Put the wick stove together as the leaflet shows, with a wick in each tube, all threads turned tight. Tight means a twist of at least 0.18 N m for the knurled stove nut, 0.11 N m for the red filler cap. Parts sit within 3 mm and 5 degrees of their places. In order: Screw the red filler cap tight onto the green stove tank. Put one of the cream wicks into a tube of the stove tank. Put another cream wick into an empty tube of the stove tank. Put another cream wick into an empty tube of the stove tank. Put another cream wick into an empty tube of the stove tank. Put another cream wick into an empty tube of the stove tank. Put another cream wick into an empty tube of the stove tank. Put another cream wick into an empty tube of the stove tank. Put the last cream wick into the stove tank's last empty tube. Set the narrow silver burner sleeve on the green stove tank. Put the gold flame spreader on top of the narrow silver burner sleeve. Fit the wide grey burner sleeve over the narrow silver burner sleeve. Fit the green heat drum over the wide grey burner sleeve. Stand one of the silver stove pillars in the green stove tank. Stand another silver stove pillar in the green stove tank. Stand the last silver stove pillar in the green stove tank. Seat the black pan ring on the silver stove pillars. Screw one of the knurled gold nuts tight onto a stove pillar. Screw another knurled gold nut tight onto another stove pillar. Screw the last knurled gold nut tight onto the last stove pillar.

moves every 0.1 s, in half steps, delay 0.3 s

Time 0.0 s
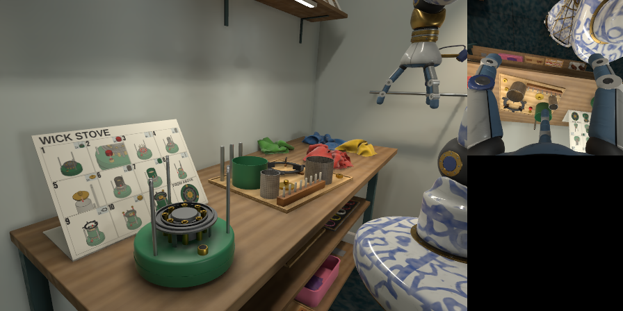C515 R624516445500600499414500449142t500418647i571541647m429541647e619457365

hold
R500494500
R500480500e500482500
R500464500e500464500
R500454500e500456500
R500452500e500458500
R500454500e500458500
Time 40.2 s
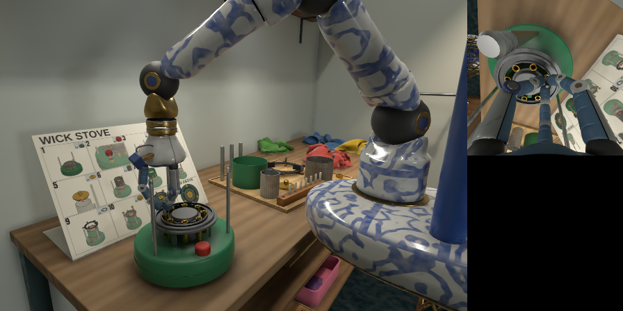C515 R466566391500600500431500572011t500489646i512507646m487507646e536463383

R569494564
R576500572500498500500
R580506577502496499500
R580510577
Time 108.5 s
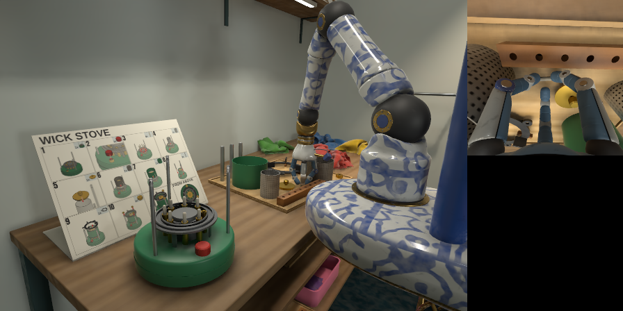C515 R567595502501600500404500472022t500482647i518509647m485509647e569464459

R497492503i499499499
R502490499
R507490495
R508492492
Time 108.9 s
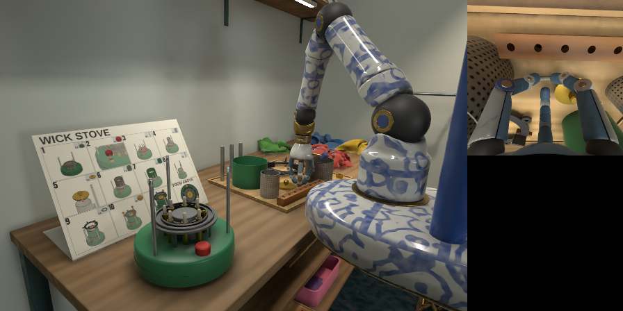C515 R565595504501600500404500473020t500482647i516509647m485509647e568464459

R508496492
R507498495
hold
hold
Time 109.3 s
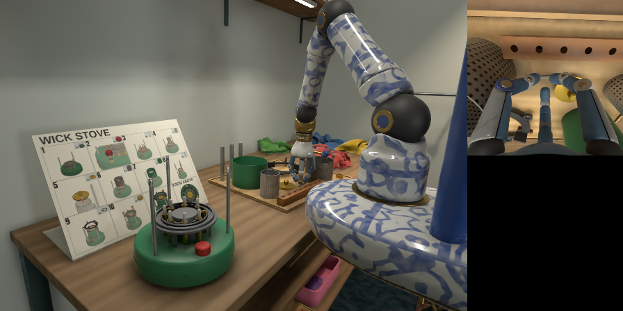C515 R566593503500600500404500473020t500482647i515508646m485509647e569462458

hold
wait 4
R500504500500496500500
R500508500500490500500
R500512500500490500500
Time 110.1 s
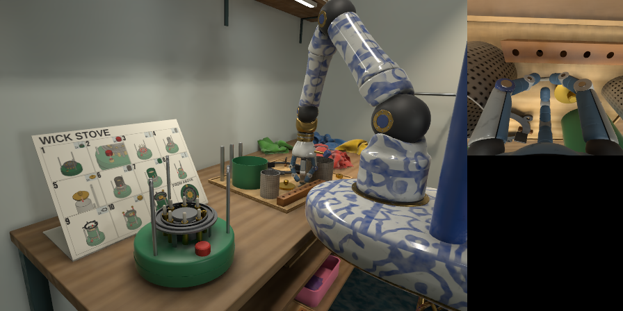C515 R567593502500600500404500472020t500482647i515508646m485509647e569462458

R500512500
R500510500
R500506500
R500504500
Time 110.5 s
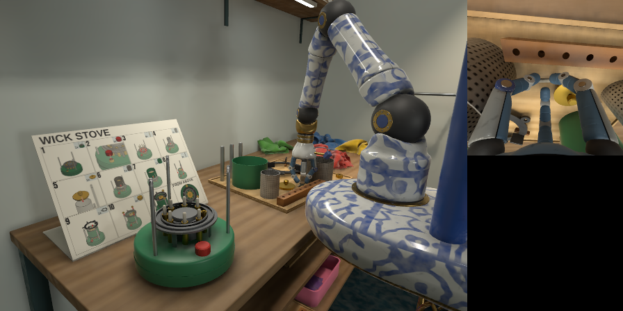C515 R567595502501600500406500467020t500482647i515508646m485509647e570464459

R500504500
hold
R500502500
R500500500t500500499
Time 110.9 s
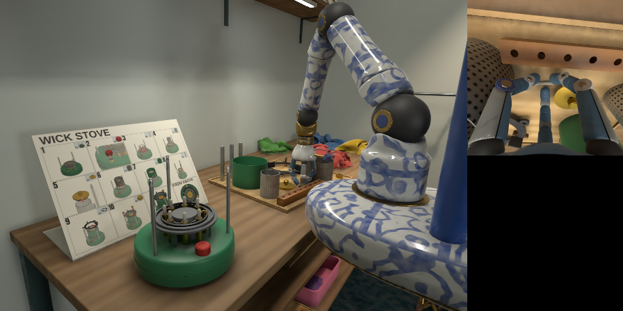C515 R567596502500600500406500467020t500482647i515508646m485509647e570464460

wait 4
Rt500500501
Rt500504501i496498500m505497500
hold
R500498500t500505500i496498500
Rt500506500i496498500m505497500
Rt500506500i496498500m505497500
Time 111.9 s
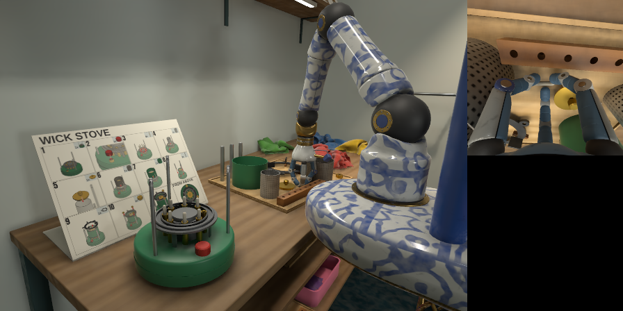C515 R567597502500600500406500467016t500484647i514508646m486508647e570464460

Rt500506500i496498500m503498500
R497500503500504500500t500507499i495497500m500499499
R491502510500510500500i495497500
R486502519500516500500t500503498i498499499m504497498
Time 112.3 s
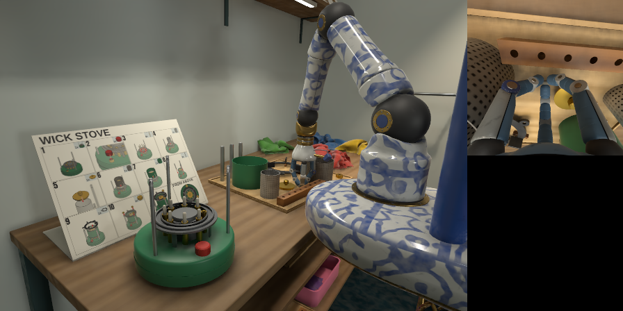C515 R567596502500600500406500467006t500490648i510506647m490506648e570464460

R485502521500520500500t500505497i495497496m508495496
R487502521500522500500
R490500522501524502500t500504498m507496497
R490502522500522500500
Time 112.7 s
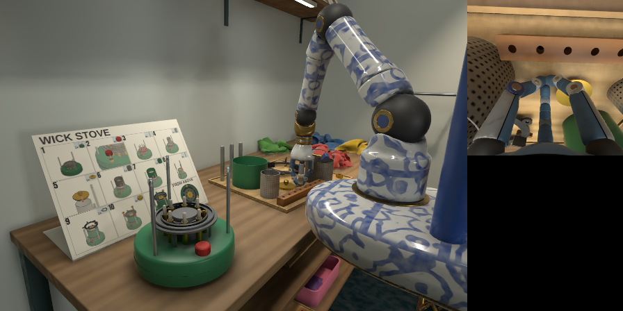C515 R565596505501600500403500476003t500493647i507504647m490506647e567466461

R488502523500520500500i494498497m507495496
R488502523500518500500i495498498m507496497
R490502524500518500500t500505498i494498497m507495496
R490502524500516500500
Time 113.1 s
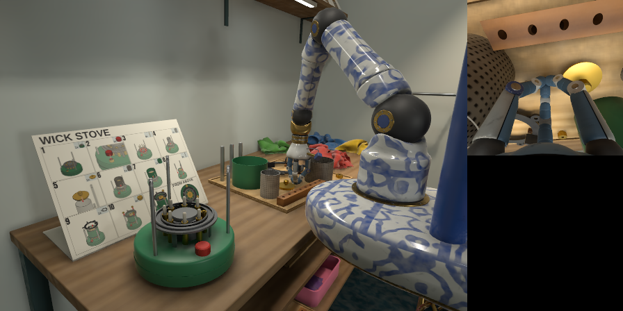C515 R563596510501600500400501492001t500493647i508503646m491505647e565468462

R491502521501514502500m507495496
R494502516503512501500
R497502508
hold
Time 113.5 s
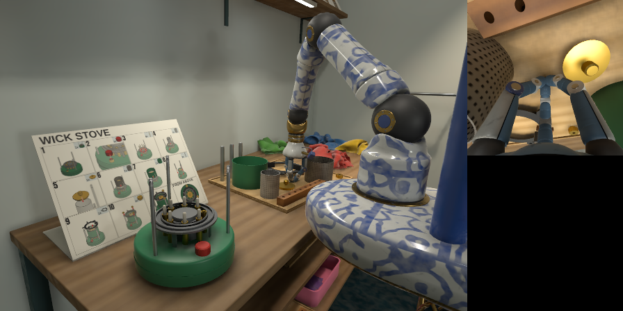C515 R561596515500600499400501505001t500493647i508503647m492505647e563471463

hold
hold
hold
Rt500504497i495498497m506496496
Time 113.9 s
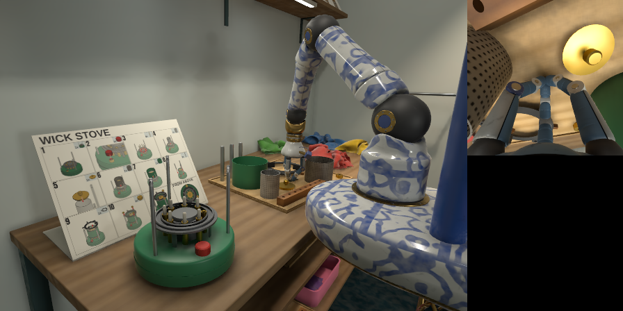C515 R560596516500600501400500509001t500493647i508503646m492505647e562471463

Rt500499499i499501499m502499498
Rt500493500i504503500m497501499
Rt500492500i505504500m495502500
Rt500491501i505504501m495502500
Rt500494500m496502500
Rt500498500m499501500
Rt500501500
hold
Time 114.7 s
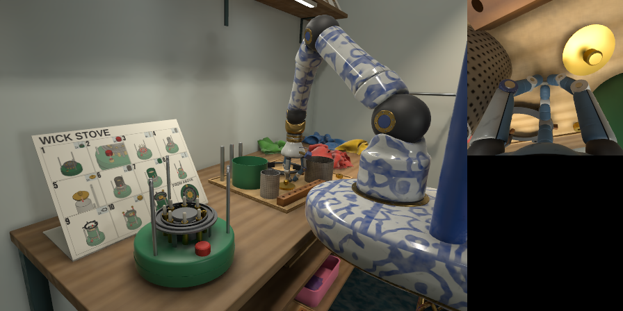C515 R560596516500600500400500509014t500484647i512507646m487507647e562471463

R500498500
R500488500
R500472500
R500466500498506501500
R500468500498518501500
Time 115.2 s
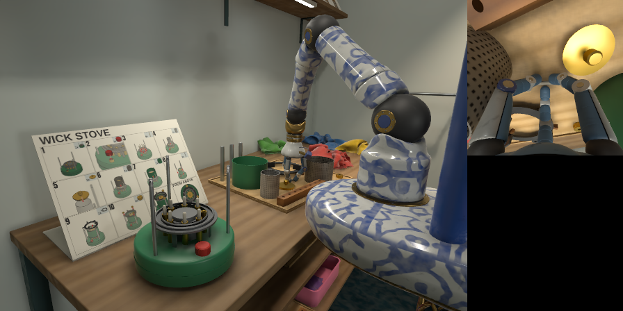C515 R560595516500600500400500509015t500485647i513508647m487508646e562471463

R498474501499528498500
R496476500499534498500
R498476501500536500500
R498476501500538500500
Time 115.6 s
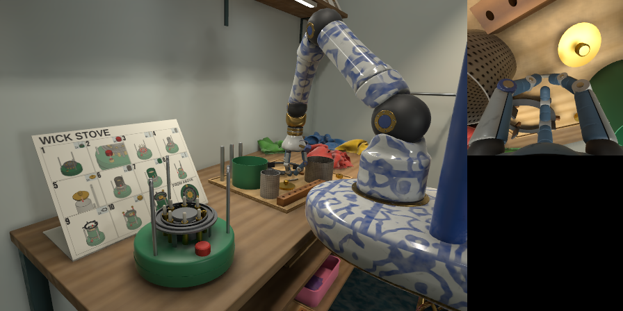C515 R560589516500600500402500521015t500485647i513508647m487508646e562468460

R497476499498538501500
R496476502498536501500
R498476501500536500500e485496485
R498476501500536500500
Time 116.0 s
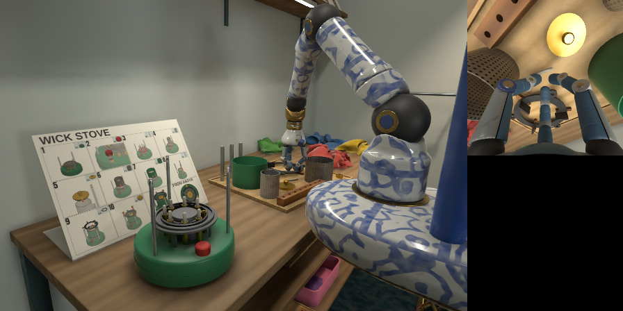C515 R559583516500600500412500548015t500485647i513508647m487508646e560466456

R497476499500536500500
R498476501500538500500
R498476501498538501500
R498476501498536501500
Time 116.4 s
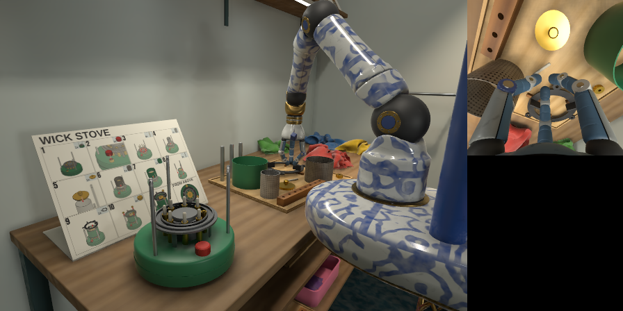C515 R559578516500600500429500570015t500485647i513508647m487508646e557464453

R498478501500534500500
R498482501500530500500
R497488499500522500500
R500494500
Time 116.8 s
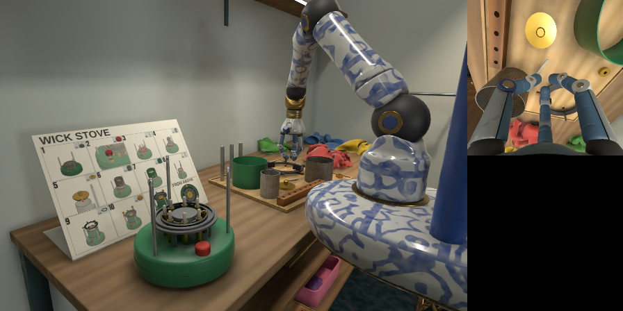C515 R558573517500600500451500587015t500485647i513508647m487508646e556463451

hold
hold
hold
hold
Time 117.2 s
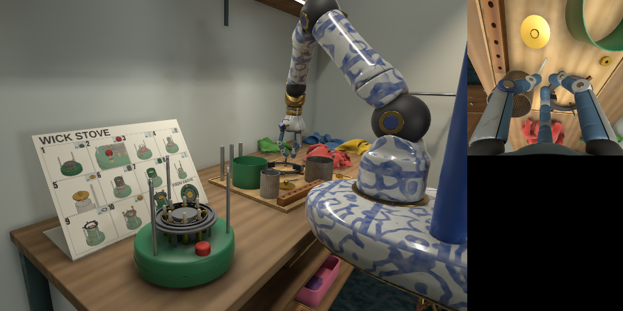C515 R558571516500600500459500591015t500485647i513508647m487508646e555462449

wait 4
Rt500497501i503502501m497502501
Rt500481505i517510505m483509505
Rt500459506i537522505m463521506
Rt500445501i550529500m450529501
Rt500452495i543525495m457525495
hold
Rt500487495
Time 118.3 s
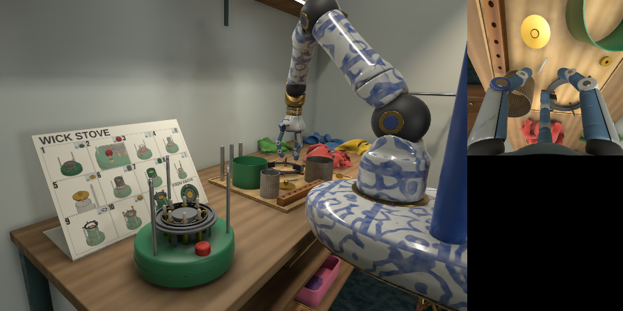C515 R558571516500600500459500591088t500447653i544526653m455526653e555463450

hold
Rt500498499
hold
Rt500507501i498498500m503498500
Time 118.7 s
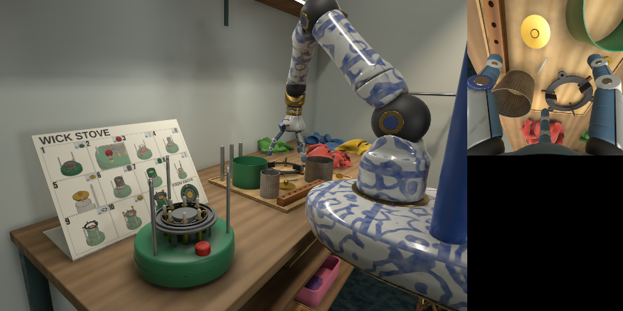C515 R558571516500600500459500591142t500418646i570541647m430541647e555463450

Rt500514501i493496500m508496500
R503498501t500513500i490494500m510494500
Rt500509500i491495500m510494500
R500496500t500505500i491495500m510494500
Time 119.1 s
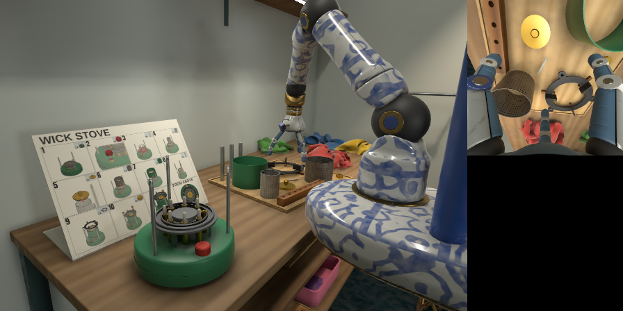C515 R558571516500600500459500591139t500424647i568539647m433539647e555463450

Rt500504500i491495500m510494500
Rt500505500i491495500m510495500
R500498500t500506500i491495500m510495500
R500496500t500507500i491495500m510494500
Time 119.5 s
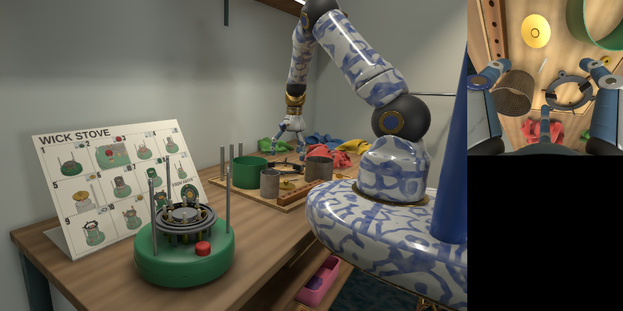C515 R558571517500600500459500591113t500434647i556532647m445531647e556462449

R500498500t500508500i491495500m510494500
R500502500t500508500i491495500m510494497
R500508500t500508499i490494496m510494492
R500512500500498500500t500508500i490494493m510494489
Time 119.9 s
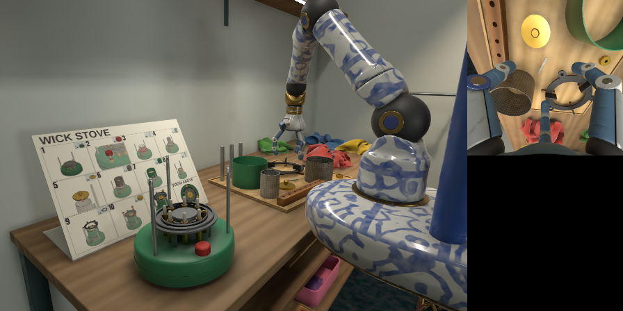C515 R558571517500600500459500591091t500442647i546526647m457525647e556462449

R500514500t500508500i490494489m510494489
R498514501t500511495i490494489m510494493
R498514501t500512490i490494492m510494496
R500514500t500512488i491495496
